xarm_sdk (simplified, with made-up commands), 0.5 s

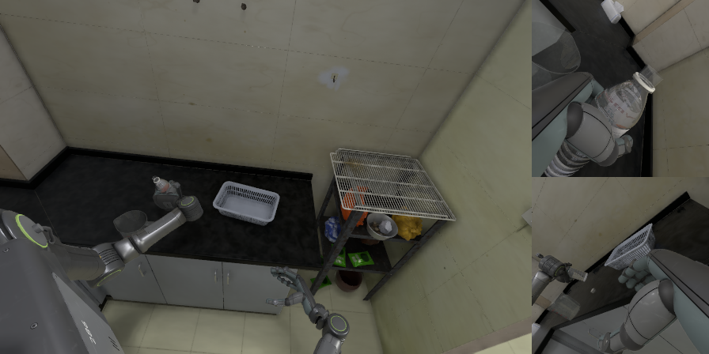R 560 36 143, -55 81 -21, 83 56 0, 94, tips 18 0 148, 25 112 149, 5 112 149, -15 113 145, -32 110 129. L 519 664 214, 54 82 -19, 81 -46 35, 8, tips 17 -33 146, 25 -63 148, 5 -56 146, -14 -63 143, -33 -82 129. Camera 199 -145 1038, 58 45 -68, 68 -72 10
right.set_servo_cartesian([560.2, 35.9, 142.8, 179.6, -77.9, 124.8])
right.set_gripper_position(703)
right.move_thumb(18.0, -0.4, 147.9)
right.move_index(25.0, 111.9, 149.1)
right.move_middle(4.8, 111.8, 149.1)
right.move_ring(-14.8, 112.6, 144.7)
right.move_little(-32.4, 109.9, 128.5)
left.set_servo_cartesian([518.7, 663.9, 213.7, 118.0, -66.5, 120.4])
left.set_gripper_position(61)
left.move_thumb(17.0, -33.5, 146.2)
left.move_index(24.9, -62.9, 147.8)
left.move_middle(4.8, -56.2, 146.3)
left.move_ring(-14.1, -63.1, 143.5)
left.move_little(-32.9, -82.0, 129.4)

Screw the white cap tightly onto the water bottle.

right.set_servo_cartesian([560.1, 35.7, 142.8, 179.4, -77.9, 124.9])
right.set_gripper_position(704)
right.move_thumb(18.1, -0.6, 147.9)
right.move_index(24.9, 112.7, 149.6)
right.move_middle(4.8, 112.1, 149.1)
right.move_ring(-14.8, 112.4, 144.7)
right.move_little(-33.4, 114.0, 126.5)
left.set_servo_cartesian([456.2, 660.0, 217.8, 101.0, -49.0, 144.0])
left.set_gripper_position(0)
left.move_thumb(19.6, -45.3, 143.7)
left.move_index(24.4, -55.5, 145.5)
left.move_middle(4.9, -55.6, 146.2)
left.move_ring(-13.8, -60.0, 142.2)
left.move_little(-32.9, -81.8, 129.4)
